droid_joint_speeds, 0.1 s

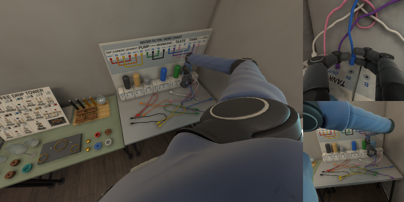R joints 44 70 -61 69 -74 -26 8, 613 -884 62, -8 -29 -95, 22 93 -30, 6, tips 0 -17 158, 15 8 161, -15 14 160. Torso joints 875. Base. Head -34 52. Camera 118 -54 904, 51 -35 -79, -57 -82 0

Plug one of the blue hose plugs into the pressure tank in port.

[0.03, -0.06, -0.02, -0.09, 0.01, -0.03, -0.05, 1.00, 0.000, 0.000, 0.000, 0.000, 0.000, 0.000, 0.000, 0.000, 0.000, 0.000, 0.000, 0.000, 0.00, 0.00, 0.00]
